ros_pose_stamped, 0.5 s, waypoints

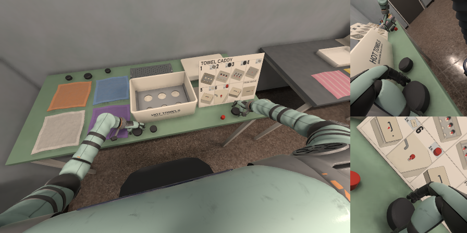R 426 -522 801, 0 0 -100, 100 0 0, 70, tips 13 -2 105, 17 80 107, 3 81 105. L 420 137 802, 0 1 -100, -17 99 0, 71, tips 13 2 105, 17 -80 107, 4 -82 105. Base. Camera 70 -17 1491, 50 -12 -86, -22 -97 0
right_pose: {position: {x: 0.4263, y: -0.5221, z: 0.8012}, orientation: {x: 0.707, y: 0.707, z: 0.002, w: 0.001}}
right_gripper: {position: 0.0701}
right_thumb: {thumb_x: 0.0126, thumb_y: -0.0019, thumb_z: 0.1045}
right_index: {index_x: 0.0175, index_y: 0.0803, index_z: 0.1068}
right_middle: {middle_x: 0.0035, middle_y: 0.0812, middle_z: 0.1053}
left_pose: {position: {x: 0.4203, y: 0.1374, z: 0.8016}, orientation: {x: -0.086, y: 0.996, z: 0.003, w: 0.001}}
left_gripper: {position: 0.0706}
left_thumb: {thumb_x: 0.0127, thumb_y: 0.0022, thumb_z: 0.1047}
left_index: {index_x: 0.0175, index_y: -0.0803, index_z: 0.1068}
left_middle: {middle_x: 0.0035, middle_y: -0.0816, middle_z: 0.1054}
base: {forward: 0.0000, left: 0.0000, turn_left: 0.000}

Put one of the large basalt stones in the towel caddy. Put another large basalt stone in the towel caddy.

right_pose: {position: {x: 0.4263, y: -0.5221, z: 0.8013}, orientation: {x: 0.707, y: 0.707, z: 0.002, w: 0.001}}
right_gripper: {position: 0.0606}
right_thumb: {thumb_x: 0.0126, thumb_y: 0.0072, thumb_z: 0.1045}
right_index: {index_x: 0.0174, index_y: 0.0873, index_z: 0.1050}
right_middle: {middle_x: 0.0035, middle_y: 0.0720, middle_z: 0.1053}
left_pose: {position: {x: 0.4203, y: 0.1375, z: 0.8017}, orientation: {x: -0.086, y: 0.996, z: 0.003, w: 0.001}}
left_gripper: {position: 0.0628}
left_thumb: {thumb_x: 0.0127, thumb_y: -0.0049, thumb_z: 0.1047}
left_index: {index_x: 0.0174, index_y: -0.0872, index_z: 0.1050}
left_middle: {middle_x: 0.0036, middle_y: -0.0724, middle_z: 0.1054}
